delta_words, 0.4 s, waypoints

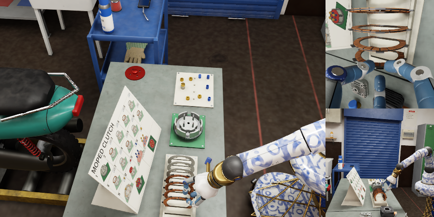R 83 1077 502, -49 87 5, 70 43 -57, 18, tips 0 -17 147, 14 8 147, -15 9 147. Base. Camera 1212, -1 76 65, 100 1 0

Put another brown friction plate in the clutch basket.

R left 10 down 17 tipaway 0 open 1t500501500i500500500m499500500 B500500500
